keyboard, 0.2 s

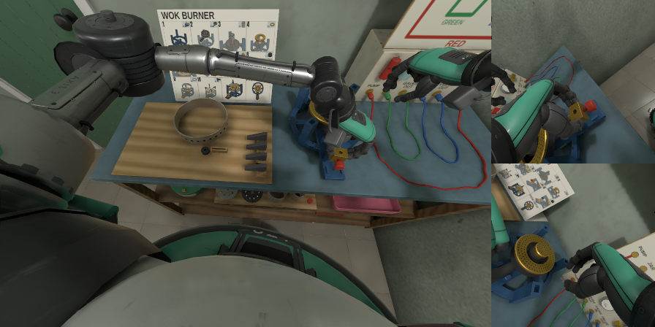R 371 289 351, 11 94 32, -38 -26 89, 20, tips 15 30 124, 24 65 126, 6 64 126, -10 40 66, -21 39 59. L 246 376 229, 6 100 1, -99 6 16, 31, tips 15 -24 124, 24 -69 126, 6 -70 125, -10 -42 56, -22 -42 51. Base. Head 14 57. Camera 511, -2 88 47, 100 2 0

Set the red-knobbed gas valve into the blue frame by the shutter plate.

R> x1 L> d20 f11 s2 q5 x15
